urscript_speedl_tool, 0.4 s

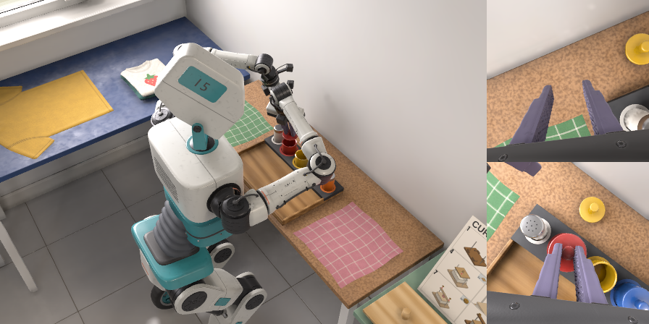R 140 1387 1519, 16 94 29, 88 0 -48, 18. L 129 1433 1706, 32 94 11, 32 0 -95, 44. Base. Camera 1512, -2 71 70, 100 3 0

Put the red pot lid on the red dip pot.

speedl(in_tool([-0.007, -0.009, 0.027, 0.02, 0.00, -0.01]), a=5) # right
rq_move(255) # right
speedl(in_tool([0.000, 0.000, 0.000, 0.00, 0.00, 0.00]), a=5) # left
rq_move(167) # left
set_base([0.000, 0.000, 0.000])
